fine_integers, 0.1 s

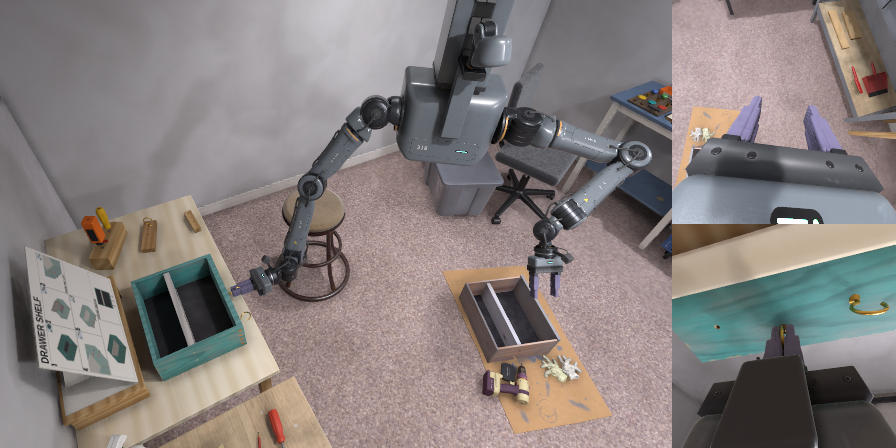R 474 -672 957, 57 -82 0, 82 57 3, 7. L 450 362 1116, 63 13 -77, 21 -98 0, 60. Base. Camera 1296 -296 2222, -69 -3 -72, -10 99 5
47390,-67160,95726,7660,14265,-7288,717,45040,36167,111570,-28732,-3042,-10424,6032,0,0,0

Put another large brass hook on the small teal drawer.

47499,-67074,95432,10616,11790,-3532,35,45077,36201,111624,-28728,-3040,-10432,6032,6,-19,1
